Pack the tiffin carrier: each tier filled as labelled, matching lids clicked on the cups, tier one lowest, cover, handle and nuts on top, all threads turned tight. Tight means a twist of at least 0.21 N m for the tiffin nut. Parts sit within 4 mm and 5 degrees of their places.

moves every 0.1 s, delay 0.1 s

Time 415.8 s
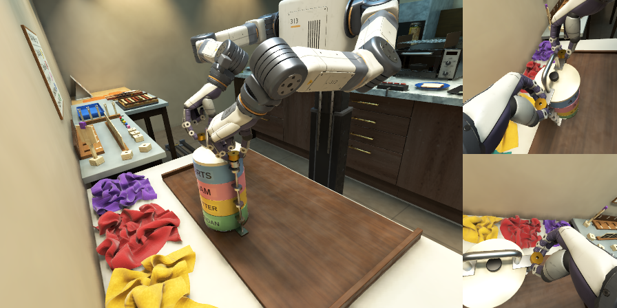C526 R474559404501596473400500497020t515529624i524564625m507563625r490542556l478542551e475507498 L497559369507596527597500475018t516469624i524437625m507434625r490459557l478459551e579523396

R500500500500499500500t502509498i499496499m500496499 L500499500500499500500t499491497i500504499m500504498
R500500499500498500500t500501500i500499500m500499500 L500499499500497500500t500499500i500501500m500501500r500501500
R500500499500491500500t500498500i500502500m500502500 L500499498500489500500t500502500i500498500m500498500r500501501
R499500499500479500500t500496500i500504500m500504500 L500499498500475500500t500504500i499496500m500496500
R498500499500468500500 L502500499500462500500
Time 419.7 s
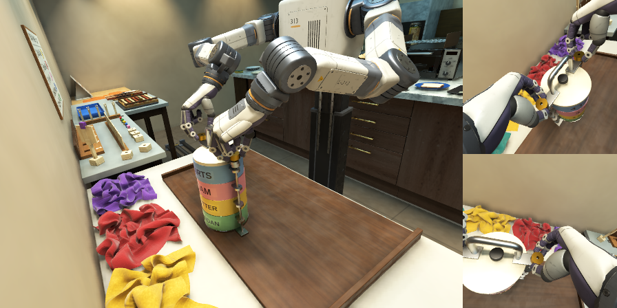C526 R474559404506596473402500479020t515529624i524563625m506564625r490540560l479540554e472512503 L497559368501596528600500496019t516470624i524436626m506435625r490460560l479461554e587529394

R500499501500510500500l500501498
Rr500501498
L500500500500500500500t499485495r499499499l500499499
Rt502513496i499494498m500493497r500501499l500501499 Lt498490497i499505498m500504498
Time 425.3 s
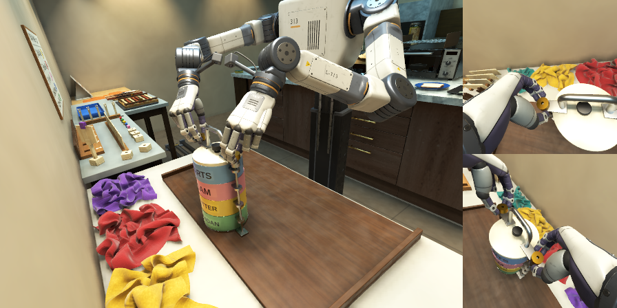C526 R473559403526596491466501406026t513527624i524569626m506567625r490540558l478540552e466510514 L497558369474596511540500592027t514474624i524432626m507432625r491460558l478460552e596545400

R499500499500473500500 L499500502500468499500
R500500500500485500500 L499501501500483499500
R501500500t501500500 Li500499500r500500501l501500501
Rt501499500m500501500r500500503l500500502 L501500500500499500500
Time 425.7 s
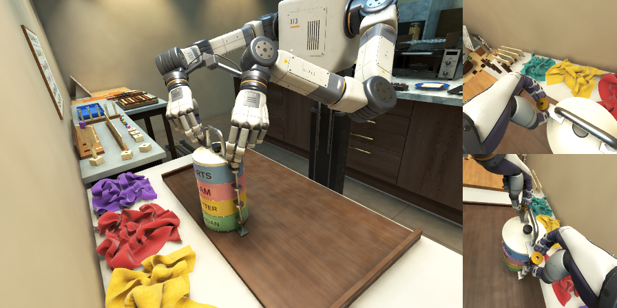C526 R473559403528596499496500400027t513526624i524569626m506567625r490540558l478540552e469513509 L497558369472596501504500600027t514474624i524432626m507432625r491460558l478460552e587547405

Rr500499504l501498503
Rt501499500l501499505 Lr499500503l500501503
Lt500501500r499500503l500501504
Rr500500502 Lr500500503
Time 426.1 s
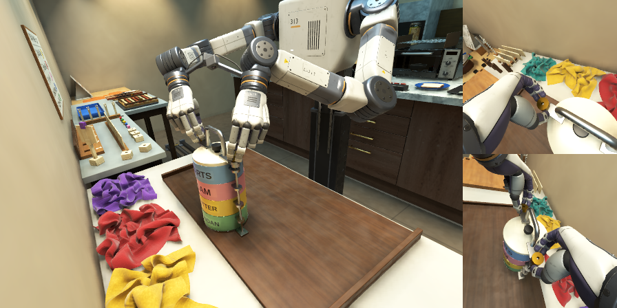C526 R473559403527596499496500400028t514525624i524569626m506568625r490539562l479539556e469513509 L497558369472596501504500600027t514474624i524431626m507432625r490460560l479460554e587547405

Rr500500502l500500502 Lr500500502l500500503
Rr500500502 Lt501500500r500500502
Rr500500502l500500502 Lr500500502
Li499500500r500500502l500500501
R500500500r500501501 Lr500500502l500500501
Rr500501501
Rt501505500i500493499m500496500r500501501 Lt500496500i500506500m500505500
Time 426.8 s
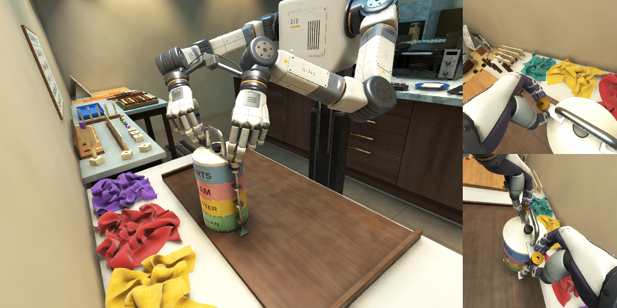C526 R473559403527596499496501400028t514525624i524569626m506568625r490540565l479539560e469513509 L497558369472596501504500600028t515475624i524431626m507432625r490460565l478460559e587547405

R500500500500501500500t501509500 L499500500500502500500r500499501
R500500501500505500500t501504500m500496500 L499500499500506500500t500496500i500503500m500505500
R500500501500517500500t501500500i499500500m499500500 L499500499500520499500t500501500i500502499m500501499
R501500502500530500500t501506498i499497499m500497499r500500499l500500499 L500501499500535500500t500494499i499504499m500503499r500500499
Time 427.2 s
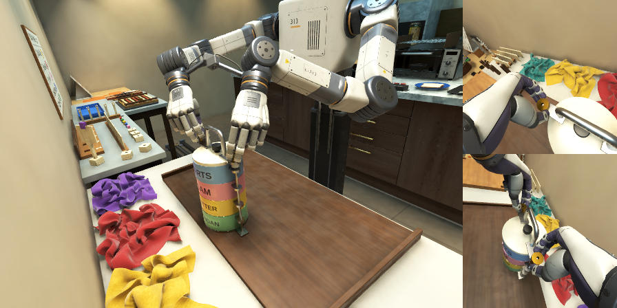C526 R473559403527596498491501400022t515528625i524565625m507565625r490540566l479539560e468513510 L497558368473596503509500600023t515472624i524435626m507435626r490460566l478460559e587547405

R502500503500538500500t501512497i499494499m500495498r500500497l500500497e494500514 L500500498500545500500t501488497i499507498m499506497r500500497l501500498
R503500502499542500500t501515496i499492498m500493497l501500497e499511508 L500500498501550500500t501484495i499508498m499508497
R502500502499544500500m499492496r500500497 L500500498501553500500r500500497l501499497
R502500502500546500500i499492497m499491496r500500497l501501498 L499500498501555501500i499508498m500508497r500500497
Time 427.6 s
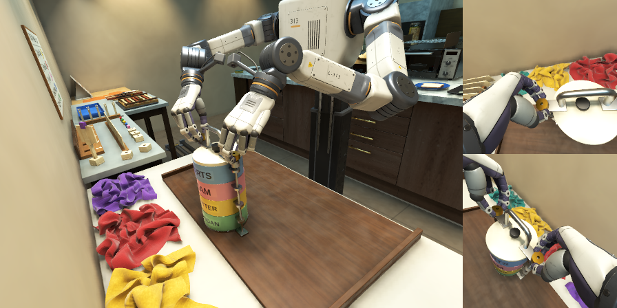C526 R474559403523596485444500417020t514530624i524564626m506566625r490540563l479539557e466513514 L496559369480596518564499577020t516470624i524436625m506435625r490460563l479460557e596544400

R502499502500548500500l501500498 L499499498500556501500t499486496l500500498
R502499501500548500500m500492497r500500497l500500498 L498499498500556501500r500500497l500500498
R502499501500545500500r500500497l500500498e518497467 L498499499500552501500
R502499501500540500500 L498500500501547501500r500500497l500499498
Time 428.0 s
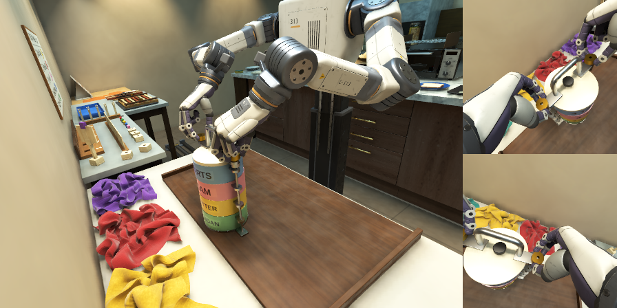C526 R474559403510596474406500465020t515530624i524564625m506566625r491540560l479539555e470516508 L496559368497596527599499514020t516471624i524436625m506436625r491460560l479460555e592536395

R502499501501529501500t501508498i498495499m500494498r500501497l500501498 L499499500500535501500
R501499501501515500500l500501498 L500499501500519500500r499499498l500499498
R500499501500505500500 Lt499488497i499506498m500507498r499499498l500499498
Rr499501499l500501499 Lt498489497m500506498
